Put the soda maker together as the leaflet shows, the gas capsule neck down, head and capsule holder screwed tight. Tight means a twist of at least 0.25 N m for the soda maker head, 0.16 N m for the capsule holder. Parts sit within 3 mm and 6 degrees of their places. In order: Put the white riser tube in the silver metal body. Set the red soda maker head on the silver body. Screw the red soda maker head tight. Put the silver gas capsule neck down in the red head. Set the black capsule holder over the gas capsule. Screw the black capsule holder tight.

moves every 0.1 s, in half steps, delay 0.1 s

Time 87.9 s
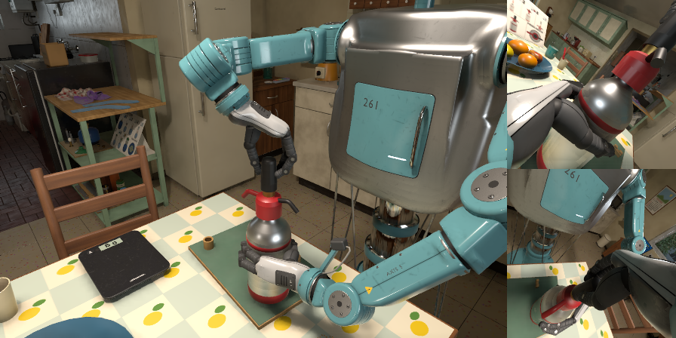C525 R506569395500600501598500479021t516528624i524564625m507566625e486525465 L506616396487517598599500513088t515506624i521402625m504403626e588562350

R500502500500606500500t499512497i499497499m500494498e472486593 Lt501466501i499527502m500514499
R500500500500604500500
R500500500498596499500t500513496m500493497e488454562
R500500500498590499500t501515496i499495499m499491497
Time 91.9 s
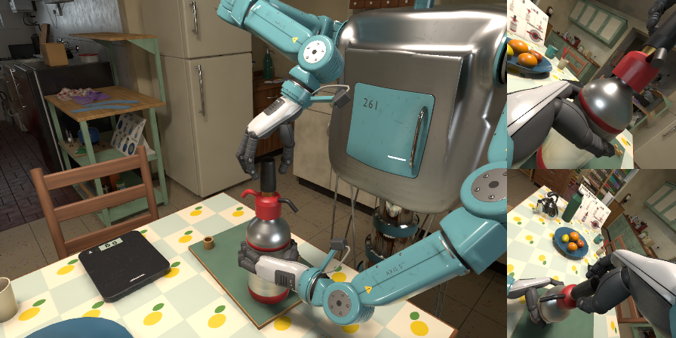C525 R506569395500600500406500465041t515519624i524575625m507575625e494496459 L506616396487517598599500513088t515506624i521402625m504403626e588562350

R499500502500390500500
R499500502498394499500e471506587
R497502501499400497500
R498500499501412498500
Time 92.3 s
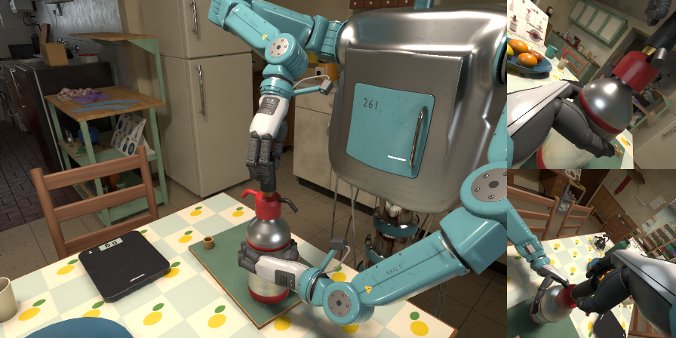C525 R506569395500600500459500409041t515519624i524575625m507575625e486497478 L506616396487517598599500513088t515506624i521402625m504403626e588562350

R498500499498424499500
R497500501498430499500
R496500499500430500500e487544508
R497498498500428500500e483578500
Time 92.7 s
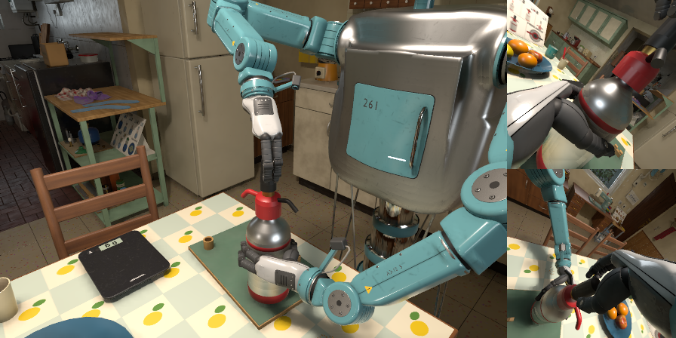C525 R506569395500600500514500401041t515519624i524575625m507575625e483499485 L506616396487517598599500513088t515506624i521402625m504403626e588562349

R499500497498426499500e484600491
R499502502500418500500
R499502502500404500500
R501500498499394502500
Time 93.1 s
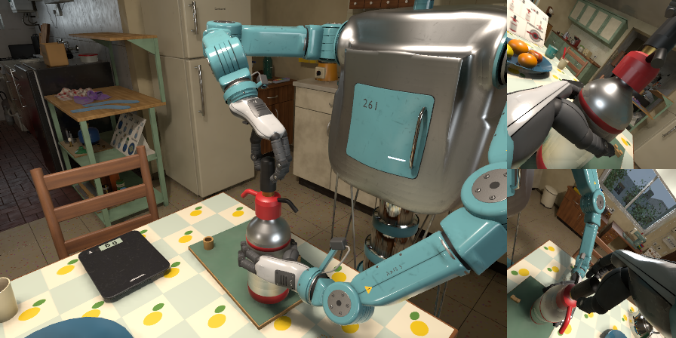C525 R506569395500600500565500424041t515519624i524575625m507575625e481516483 L505616396487517598599500513088t515506624i521402625m504403626e588562349

R501502498499390502500
R501502498500388500500t500505500i500495500m500495500
R501500498502386501500t500511500i500489500m500489500e553496388
R503500499501398503500t501508499i500496499m500496499
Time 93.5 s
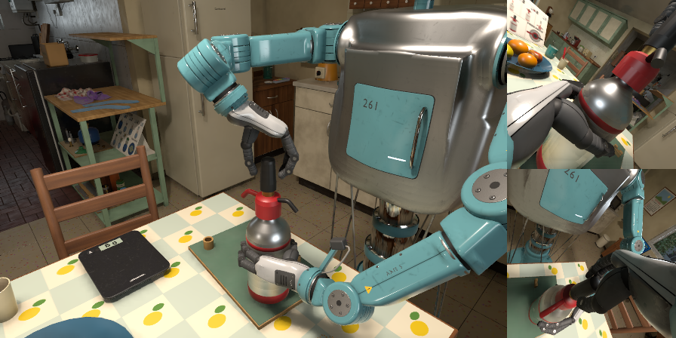C525 R506569395502600499600498494037t515521624i524572625m507573625e486523465 L505616396487517598599500513088t515506624i521402625m504403626e588562349

R500498500499420504500t501500500i500499500m500499500
R500500500501446503500t500498500i500497500m500496500
R500500500502474504500t500513497i499493499m499492498
R500500500t502529491i498485496m499486495
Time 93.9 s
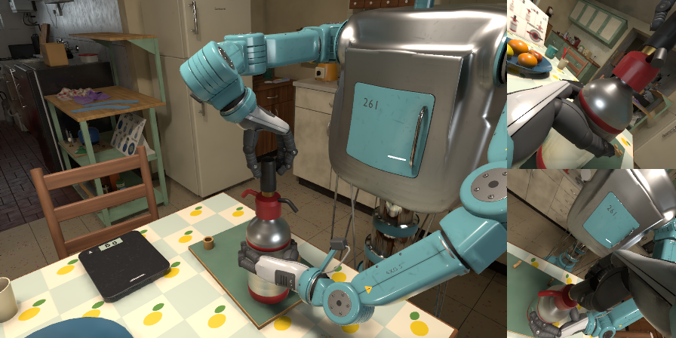C525 R506569395502600499590498544028t516524624i524567625m507567625e495522450 L505616396487517598599500513088t515506624i521402625m504403626e588562350

Rt504539483i498482493m499484492
Rt504536485
Rt504534486
R500500500500520500500t504531487i497483494m499485494
R500500500500544500500t503528490i497486496m499487495e473500539
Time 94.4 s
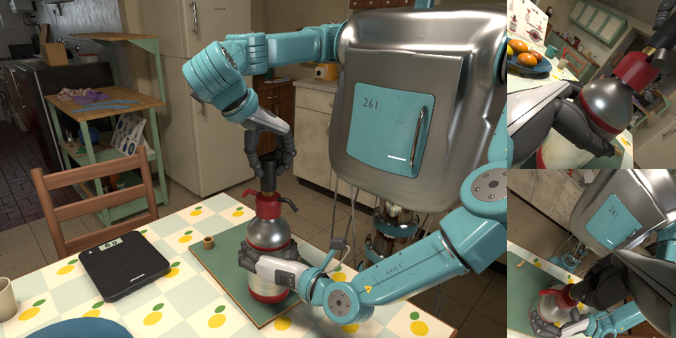C525 R506569395501600500589499545021t515528624i524565625m506564624e496521449 L506616396487517598599500513088t515506624i521402625m504403626e588562350

R499502502500574500500t503524492i498488497m499489496
R499502502500598500500t503521494i498489497m500491497
R500500500500610500500t503518494i499490497m500492497e450500604
R500500500500612500500t504516496i498492498m500494498
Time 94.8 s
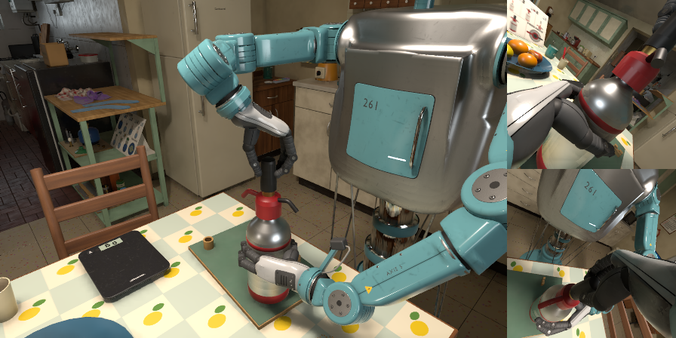C525 R506569395500600500600500497022t514528624i524565625m506564624e488522461 L506616396487517598599500513088t515506624i521402625m504403626e588562349

R500500500498610499500t504515496e469480600
R500500500498608499500t504514496m500495498
R500500500499600497500e490448564
R502500501498588499500t503516495i499491497m500494498
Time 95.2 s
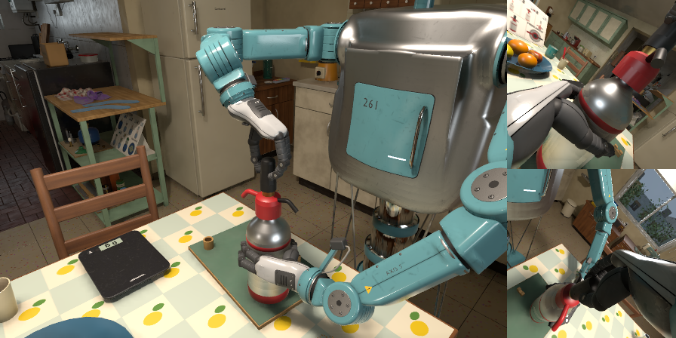C525 R506569395499600501567501426023t515527624i524565625m506564625e481518481 L506616396487517598599500513088t515506624i521402625m504404626e588562350

R503500499498580499500t503519495i499490497m500493498
R503500499498578499500t503521493i499489496m500492497
R503502499500576500500t504523493i498488497m500491497e504484498
R503502499500576500500m500492497
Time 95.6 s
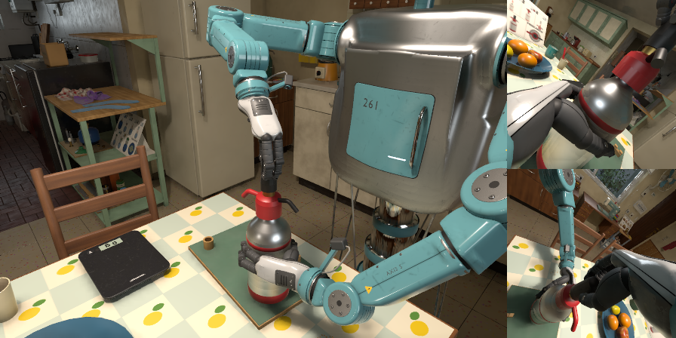C525 R506569395500600500512500401022t514527624i524565625m506563625e481507486 L506616396487517598599500513088t515506624i521402625m504404626e588562350

R501502498500588500500i498489497
R501502498500600500500t505521494i498490497
R501502498500608500500t505519495m500493498e521488417
R499502497502612501500t505517495i498491497m500494498
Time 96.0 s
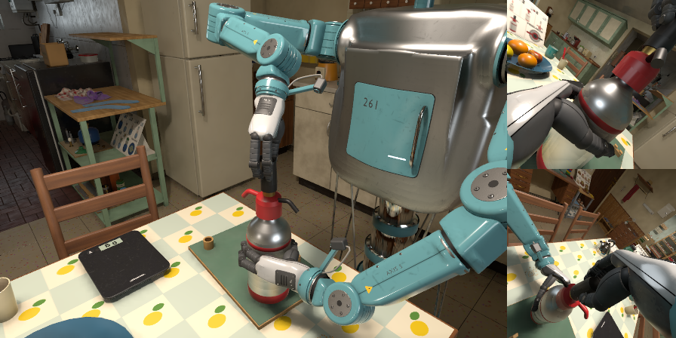C525 R506569395501600500451500413022t514527624i524565625m506564625e482506480 L506616396487517598599500513088t515506624i521402625m504404626e588562350

R499502497502612501500
R501502498502612501500t504516496i499492497m500495498e544504402
R501502498502614501500
R501502498503614499500t504517495i499491497m500494498e555488414
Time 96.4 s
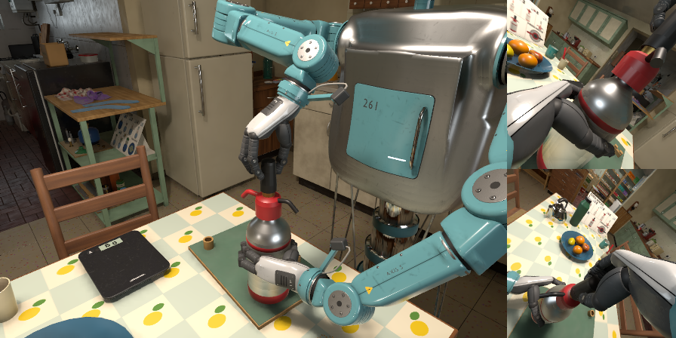C525 R505569395501600499403501475022t515527624i523565625m506564625e489505461 L506616396487517598599500513088t515506624i521402625m504403626e588562349

R503502499503612499500t504519494i498490497e564468425
R501500498502612501500t505521494m500493497
R501500498502612501500t505522493i498489497m500492497e535546446
R500502500503610499500t504518495i499490498m500493498e531536458
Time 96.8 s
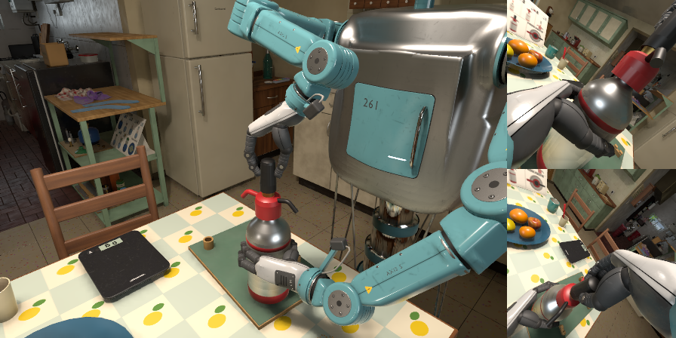C525 R506569395501600499416501554022t515527624i523565625m506564625e501503446 L506616396487517598599500513088t515506624i521402625m504403626e588562350

R502504501504590498500t501507498i500496499m500497499e548474463 Le498500499
R503502499503568499500t500499500i500500499m500501500e563432468
R499500497499540502500t500498500i500501500e550446477
R497500498497516501500t500498500i499502500m500502500
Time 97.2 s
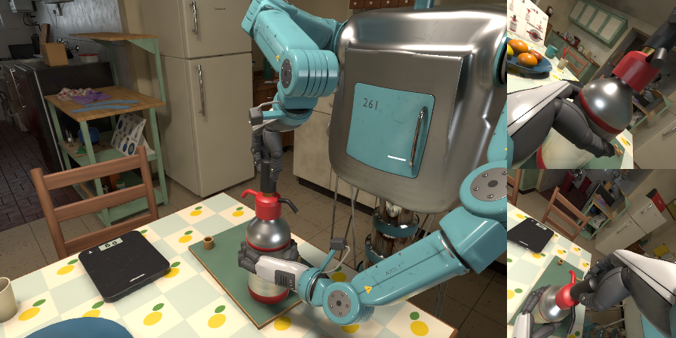C525 R506569395501600501466499594024t514526624i524566625m506564625e510501438 L506616396487517598599500513088t515506624i521402625m504403626e588562350

Rt501498500i500502500m500502500
Rt501495500i500505500m500506500
Rt501494500i500507500m500509500
Rm500508500
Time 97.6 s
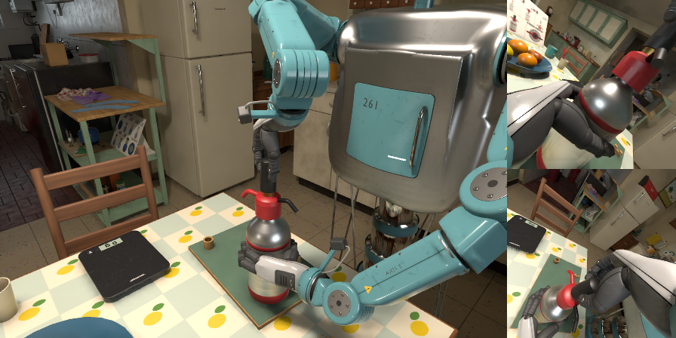C525 R506569395500600499473501596030t515523624i524569625m506568625e512498437 L506616396487517598599500513088t515506624i521402625m504403626e588562350

Ri500503500m500504500
R500500500502484501500e496502502
R503500499502460501500e484506509
R502500501503430499500e462516527
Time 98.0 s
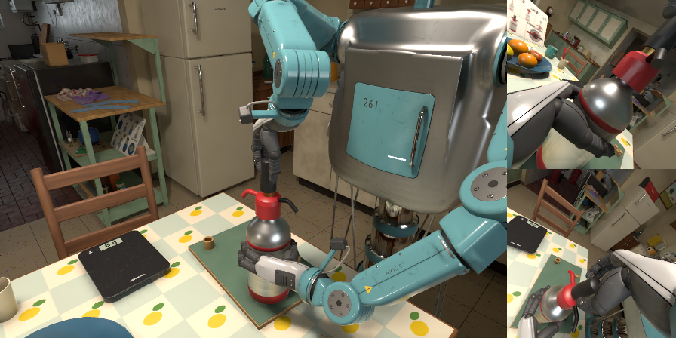C525 R506569395500600500469500595041t515519624i524574625m506575625e512498437 L506616396487517598599500513088t515506624i521402625m504403626e588562350

R500500500501402498500e442528542
R498500499498388499500e437524552
R499498497497386501500
R500500500499386502500
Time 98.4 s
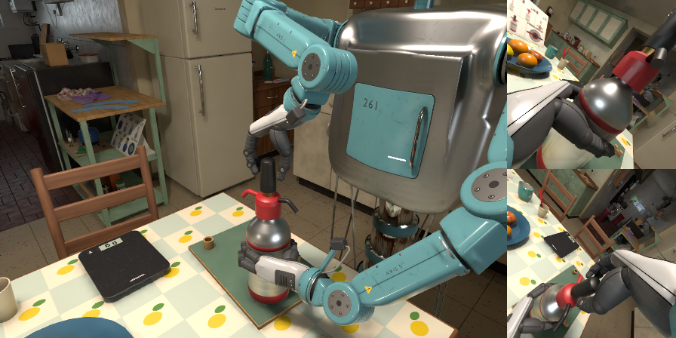C525 R506569395501600501418500557041t515519624i524574625m506575625e502502445 L506616396487517598599500513088t515506624i521402625m504403626e588562349

R500500500500384500500
R500500500501384498500
R500500500498384499500e453488592
R499500502498384499500
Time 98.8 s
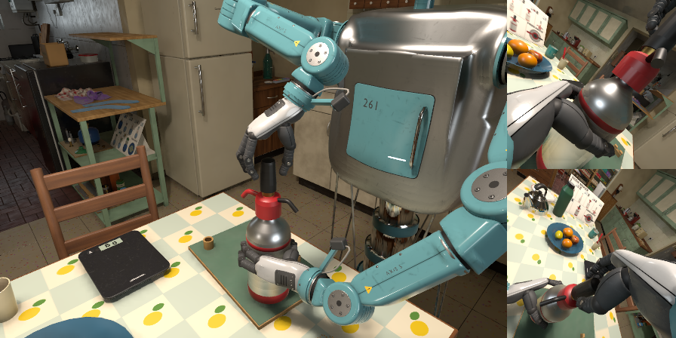C525 R506569395500600501403500476041t515519624i524574625m506575625e492499459 L506616396487517598599500513088t515506624i521402625m504403626e588562349

R501500503501386498500
R499502502501392498500e471514584
R497502501498402499500
R497502501499412497500
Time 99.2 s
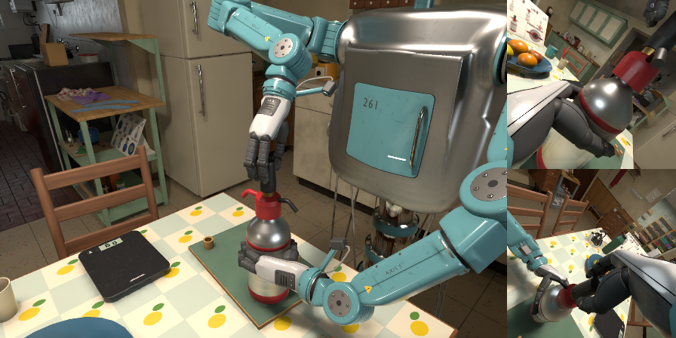C525 R506569395499600501453501412041t515519624i524574625m506575625e484500478 L505616396487517598599500513088t515506624i521402625m504403626e588562350

R498502499499420497500
R498500496499428497500
R497500498498430499500
R498500499500424500500e487578498
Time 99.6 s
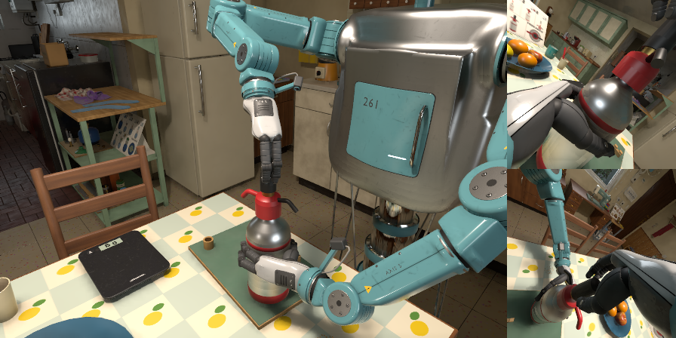C525 R506569395500600501511501401041t515519624i524574625m506575625e482502485 L506616396487517598599500513088t515506624i521402625m504403626e588562350

R498500499500418500500e490606483
R497502501500412500500t500504500i500497500m501497500e500602461
R499500502500400500500t500509500i500492500m501492500
R502502501500394500500t500502500i500498500m500497500
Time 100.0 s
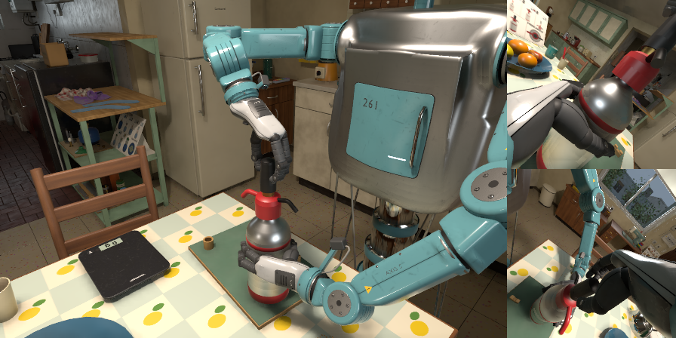C525 R506569395500600501564501423040t515519624i524574625m506575625e481520482 L505616396487517598599500513088t515506624i521402625m504403626e588562350

R501500498500410500500t501511498i500496499m500496499
R501500498500434500500t500501500i500498500m500498500
R500500500502464501500t500502500i500496500m500496500
R501500498501488503500t499496501
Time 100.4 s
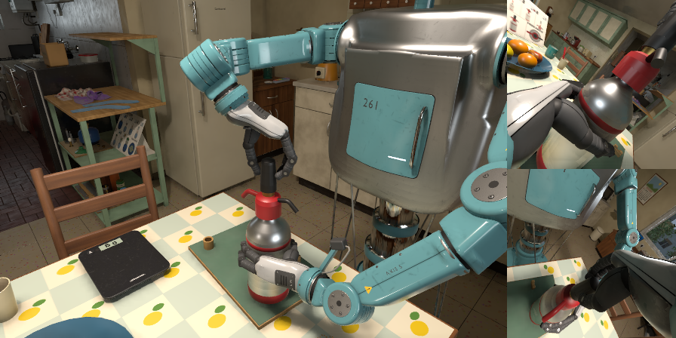C525 R506569395501600500597499476028t516526624i524568625m507569624e485526467 L506616396487517598599500513088t515506624i521402625m504403626e588562350

Ri500496500m500496500
Rt500511498i499496499m500496499
Rt502527492i498489497m499490496
R500502500500516500500t503534487i498486495m499487494
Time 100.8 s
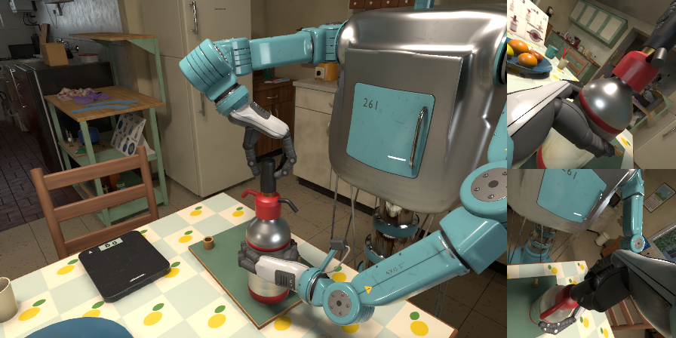C525 R506569395500600500598500481026t515524624i524565625m507565625e486525465 L505616396487517598599500513088t515506624i521402625m504403626e588562350

R500502500500538500500i498485495
R500502500500568500500t504528490e477492564
R498502499500596500500t504523493i498487496m500489496
R498502499500604500500
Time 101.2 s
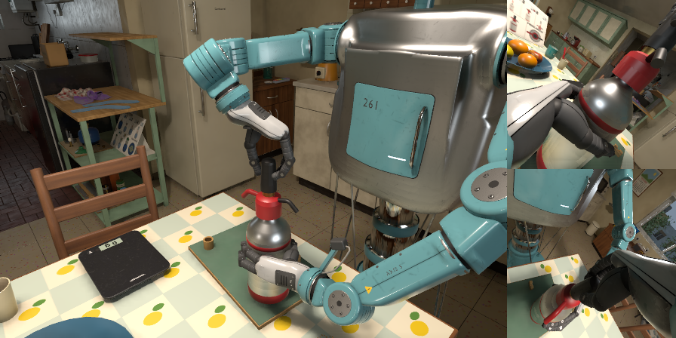C525 R506569395500600500590500456022t514528624i524565625m506564624e483525472 L506616396487517598599500513088t515506624i521402625m504403626e588562349

R500502500500598500500e487458564
R500502500500592500500
R500502500498586499500t503521493i499489497m500492497
R501502498498582499500t503520494i499490497e503456507
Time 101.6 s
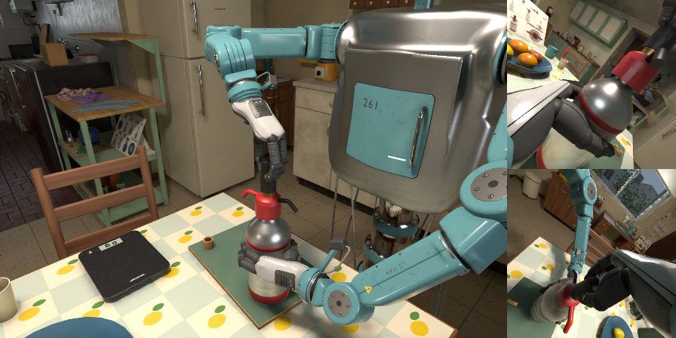C525 R506569395499600501538501408022t515527624i524565625m506564624e480517485 L506616396487517598599500513088t515506624i521402625m504403626e588562350

R499502497500582500500t503519495m500493498
R499502497500588500500
R498502499500594500500i498491498
R498502499500604500500e515490433
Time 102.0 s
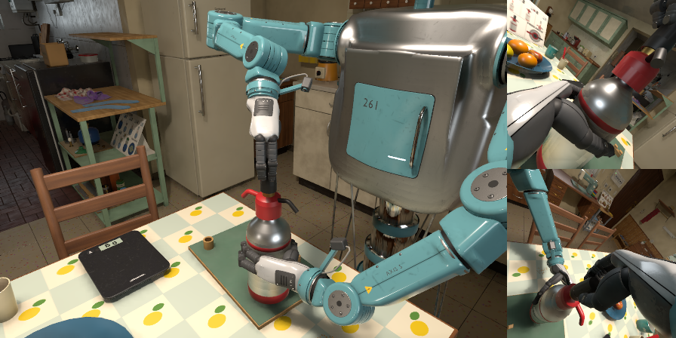C525 R506569395500600501479501402023t514526624i524564625m507564624e481510484 L506616396487517598599500513088t515506624i521402625m504403626e588562350

R498502499500612500500t504519495i498492498
R498502499502618501500t504518495m499494498
R498502499502618501500t504517496i499493498e543500396
R500504500502618501500t504516496m500495498e550496401 Le502500501
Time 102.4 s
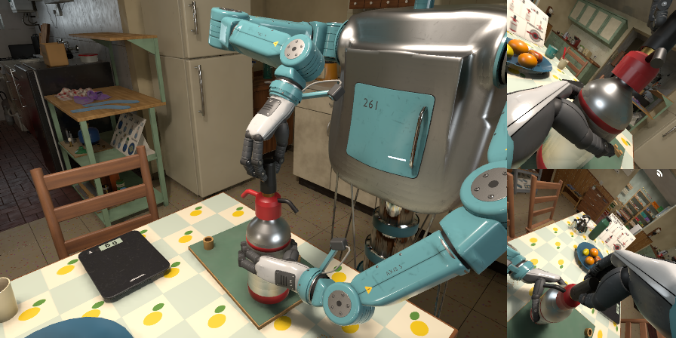C525 R505569395501600500416501446023t514526624i523564625m506564625e485509469 L506616396487517598599500513088t515506624i521402625m504403626e588562350

R499504502503618502500m500495498e559472407
R501504503504618501500e565460416 Le503502495
R500502500502618501500t504517495e559482429
R500502500502620501500e540534445
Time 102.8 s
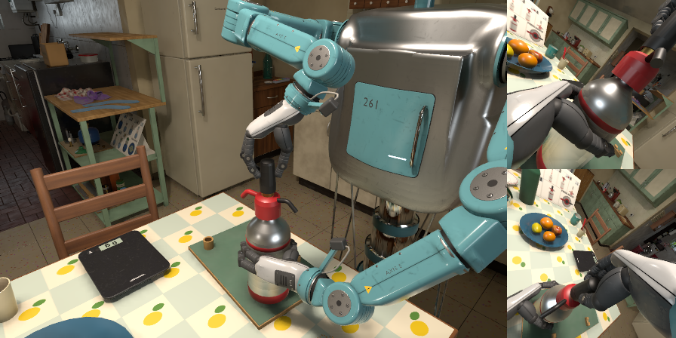C525 R505569395500600500404500527023t514526624i524564625m506564624e497504450 L505616396487517598599500513088t515506624i521402625m504403626e588562350

R501502503503618499500t504516496e533544452
R501504503503592499500t502507499i499497499m500497499e530514467
R504504501503558499500t500499500i500499500m500499500e538464473 Le502502497
R503502499501538498500t500499500i500501500m500501500e545442478
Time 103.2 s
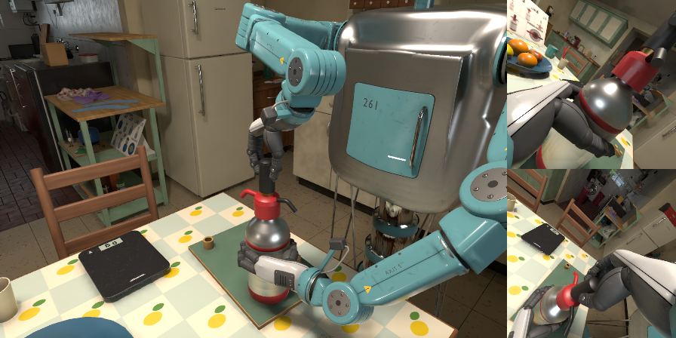C525 R505569395499600500451500587023t514526624i524565625m506565625e504508441 L505616396487517598599499513088t515506624i521402625m504403626e588562350

R500502500501532498500t501498500i500502500m500502500e544450482
R500500500499520497500t501498500i500503500m500503500e530470484
R501498498498508499500t501497500i500504500m500504500
Rt501494500i500508500m500508500
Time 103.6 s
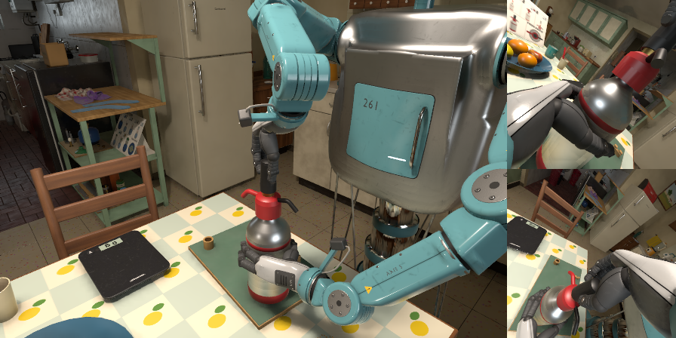C525 R505570395500600501472499596028t514523624i524566625m506567625e512499437 L506616396487517598599500513088t515506624i521402625m504403626e588562350

Rt501496500
Ri500505500
hold
R502500501501498498500
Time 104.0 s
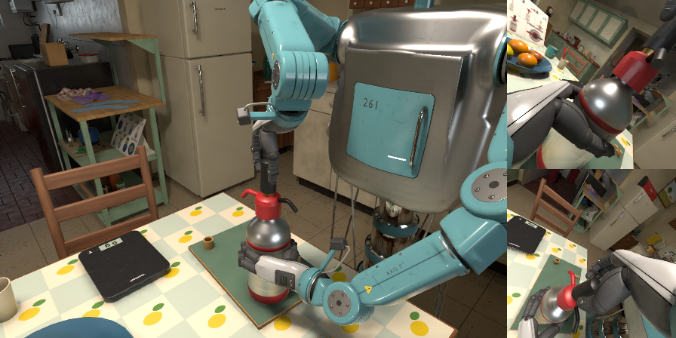C525 R505570395500600500473500596040t515519624i524574625m506574625e513498437 L506616396487517598599500513088t515506624i521402625m504403626e588562350

R504500501501478498500m500500501e488506506
R504502501500454500500e474510516
R502502501500424500500e457520526
R500500500500400500500e442530542
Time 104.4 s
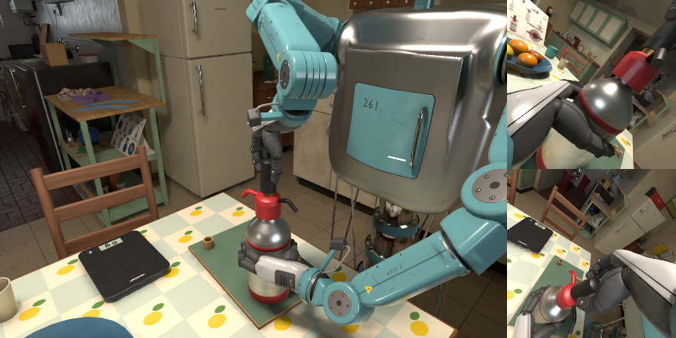C525 R506570395500600501458500591041t515519624i524574625m506575625e510499438 L506616396487517598599500513088t515506624i521402625m504403626e588562349

R500498500498388499500e439524550
R498498499498384499500
R498500499499384502500
R500500500499384502500
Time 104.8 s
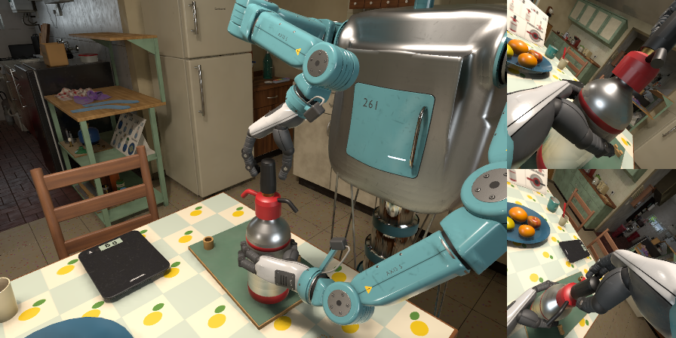C525 R506570395501600501406501534041t515518624i524574625m506575626e499502448 L505616396487517598599500513088t515506624i521402625m504403626e588562350

R502500501500386500500e455480583
R502500501499386497500
R500500500499384497500e458496600
R497500501500384500500
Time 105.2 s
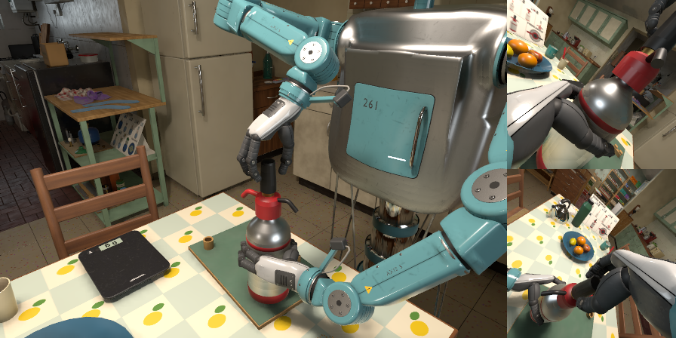C525 R506570395500600501412500452041t515518624i524574625m506575626e489499465 L506616396487517598599500513088t515506624i521402625m504403626e588562349

R499500502500394500500
R499502502499406497500
R498500499499414497500e491502545 Lm499515500
R497500498499422497500
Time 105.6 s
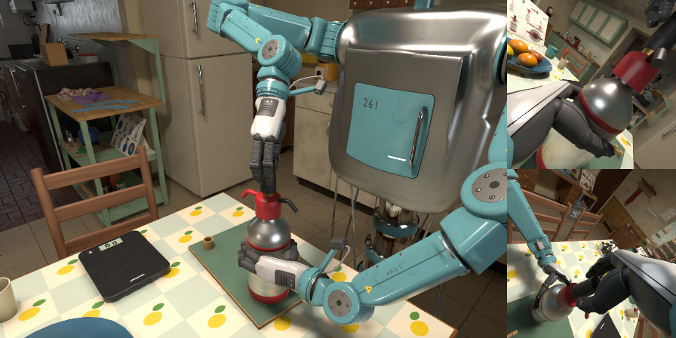C525 R506570395499600501471501404041t515518624i524574625m506575626e483501482 L506616396487517598599500513088t515506624i521402625m504403626e588562350

R497500498498428499500
R497500498498428499500e488550506
R498500499500424500500e485590497
R498500499500418500500e491610482
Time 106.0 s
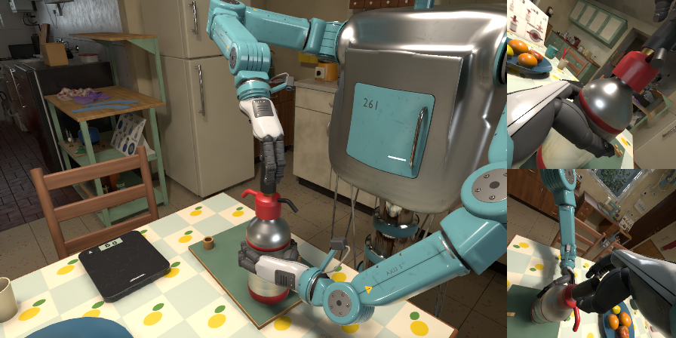C525 R506570395500600500526500403041t515518624i524574625m506575626e482505486 L506616396487517598599500513088t515506624i521402625m503404627e588562350

R497502501500410500500t500505500i500496500m500495500e502596458
R499502502500396500500t500510500i500490500m500489500
R503502499500396500500t500507499i500497500m500496499
R502500497500414500500t500501500m500498499
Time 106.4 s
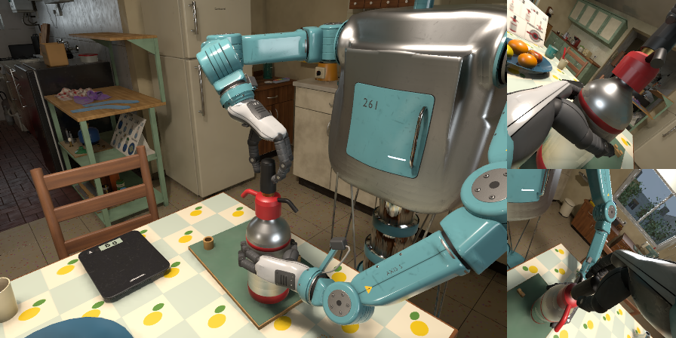C525 R506570395500600500580500439033t515522624i524571625m506570626e482524478 L505616396487517598599500513088t515506624i521402625m503404627e588562350

R501500498500440500500t500499500i500497500m500497500
R500500500502470501500t500510498i499494499m500494499
Rt502525493i499487497m500488496
Rt504537485i498483494m499483492
